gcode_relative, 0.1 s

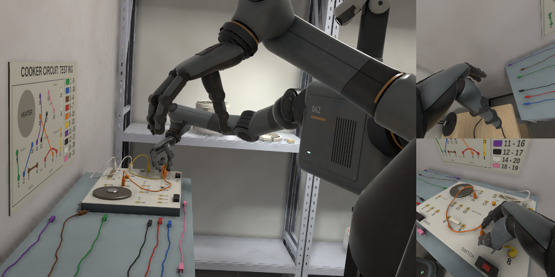R 333 -694 68, -5 59 -81, 99 -10 -14, 6, tips 17 30 124, 25 63 125, 6 44 75, -13 40 67. L 547 184 372, 0 0 -100, -100 0 0, 96, tips 17 13 122, 29 -106 123, 6 -107 125, -18 -107 121. Base. Camera 769 811 468, -37 -91 -17, -93 36 8

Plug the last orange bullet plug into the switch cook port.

T1 G91 G1 X0.2 Y-0.6 Z-2.8 A0.0 B0.0 C0.0 S6.7
